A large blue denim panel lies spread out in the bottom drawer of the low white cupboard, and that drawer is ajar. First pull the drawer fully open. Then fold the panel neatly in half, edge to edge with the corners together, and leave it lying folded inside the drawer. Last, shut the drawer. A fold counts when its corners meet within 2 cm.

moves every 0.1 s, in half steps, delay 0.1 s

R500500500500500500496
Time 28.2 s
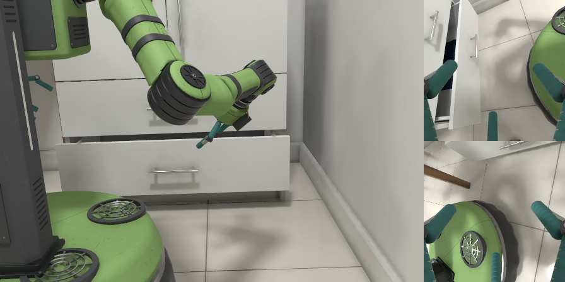C516 R490571517440564548575525561102e484532432 L379556541581557515519499402102e289530478

R499500504500498497500
R496502512503496492491
R489504524505490484500
R484508538508484473496
R481510548511480466500
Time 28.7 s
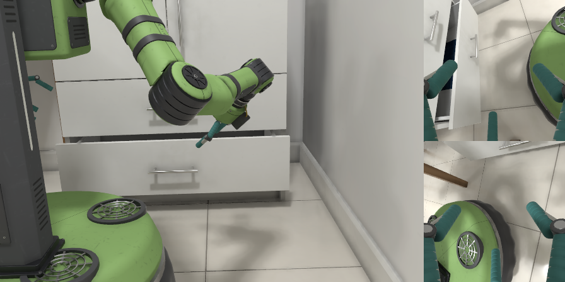C516 R489571520442566547574520564090e485533433 L379556541581557515519499402102e289530478

R479514554512478461495
R478516556513478460500
R477516558511476458495
R478516556511476458500
R479518557511476458495
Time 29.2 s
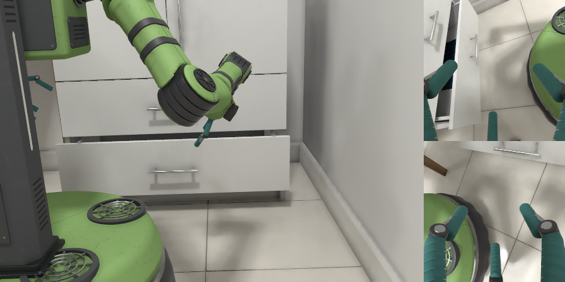C516 R484574531454577544565495576077e488535439 L380556541581557515519499402102e289530478

R479520557513478460500
R478522559513476460496
R477524558513476460500e505520544
R477526558513476460495e501520546
R477528558512478461500e498522546
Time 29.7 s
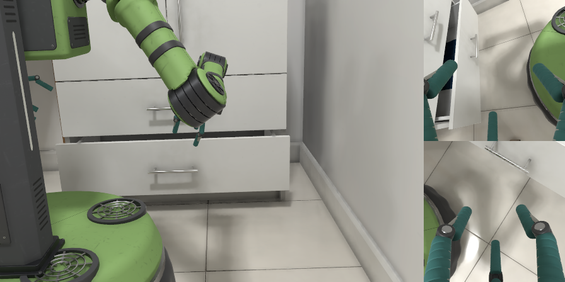C516 R480579543471585544546472584064e491537447 L380556541581557515519499402102e289530478

R479528557512478461495e497520548
R479532557513478460500
R479532557513476460496
R478534556511476458500
R479534557512476461500
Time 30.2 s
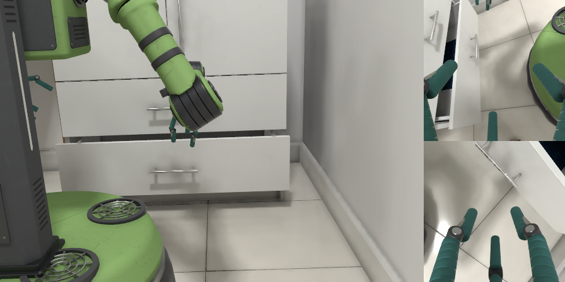C516 R475585555488587548521455587052e490542457 L380556541581557515519499402102e289530478

R480530550511480466500
R486524539508484473500
R489514524506490482500
R496506512503496492497
hold
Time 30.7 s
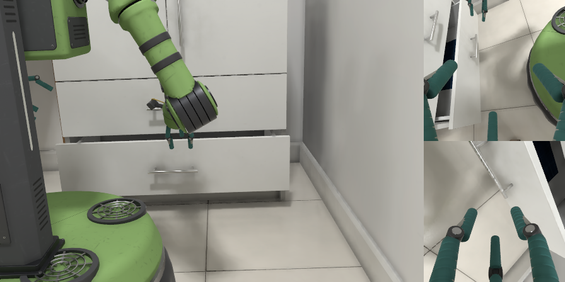C516 R472591563500585553500447585052e488545465 L380556541581557515519499402102e289530478

R499500502500500500500
R500500500
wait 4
R500502500e494496498 L500494500e500494500
Re492488497 L500484500e500484500
Re490476497 L500472500e500472500
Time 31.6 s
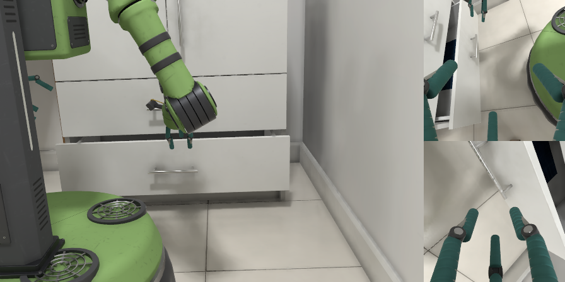C516 R472591564500585553500447585049e487545465 L380555541581557515519499402102e289530478

Re490468497 L500464500e500462500
Re490464497 L500460500e500458500
Re502460501 L500462500e500462500
R500500500e521458506 L500470500e500468500
R500498500e527466508 L500480500e500480500
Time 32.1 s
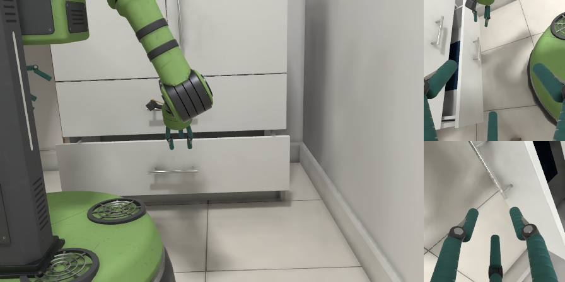C516 R472591564500585553500447585049e485539465 L380548541581557515519499402102e289523478

hold
hold
hold
R502500501
R501508506e508496509
R501522516e518492523
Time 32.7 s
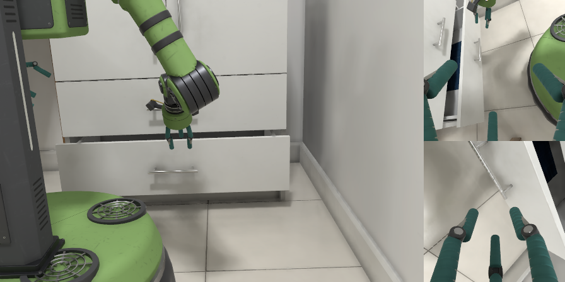C516 R472591564500585553500447585049e489535466 L380546541581557515519499402102e289520478

R500544530e525490544
R500564543e514496561
R502582554e497506570
R500592560e473514575
R499594562e458518576
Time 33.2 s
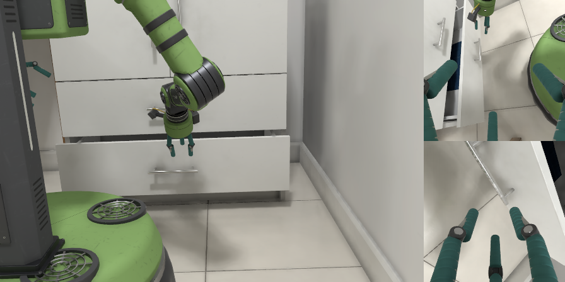C516 R472600570500585553500447585049e491534475 L380546541581557515519499402102e289520478

R498590559e451516575
R498576549
R500564540
R499552532
R498546529
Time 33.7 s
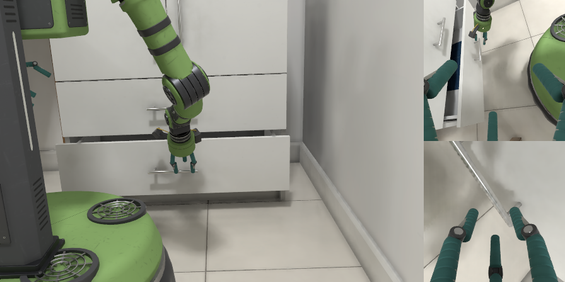C516 R472618581500585553500447585049e483537490 L379546541581557515519499402102e289520478

R499540524
R500532520
R499520512
hold
R500502503
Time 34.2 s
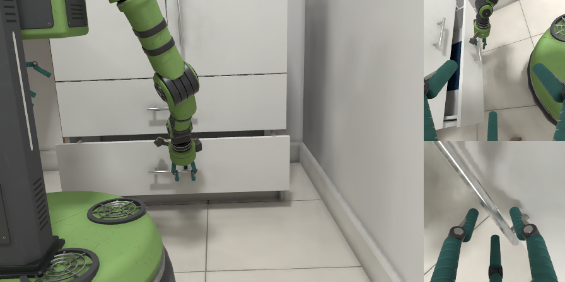C516 R472626586500585553500447585049e477537499 L380546541581557515519499402102e289520478

R500500500500498500460
R500500500500498500460
R500500500500500500460
R500502500500500500471
R500506493
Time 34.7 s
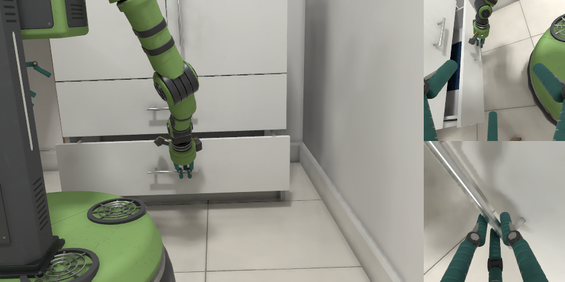C516 R472625588499584554499446584019e477537500 L379546541581557515519499402102e289520478

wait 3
R500504483
R501500468
R501500438
R499500419e513518410
R498498416e474528398
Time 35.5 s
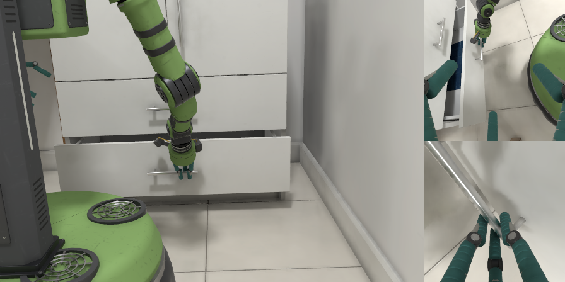C516 R472625584499584554500446584019e478538496 L380546541581557515519498402102e289520478

R499498424e431536403
R499500434e410532417
R501500438e426522429
R501500423e455510421
R501500398
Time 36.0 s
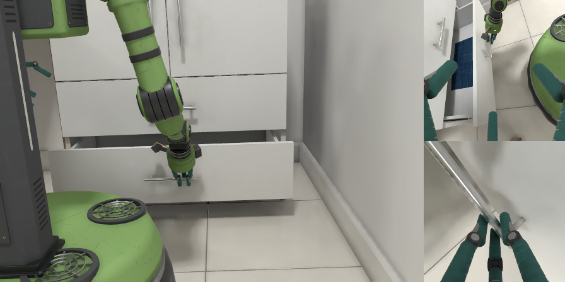C516 R472625569499585553499447585019e468543477 L380546541581557515519499402102e289520478

R501500378
R501500368
R501500368
R502500371e498466393
R501500378e482466404
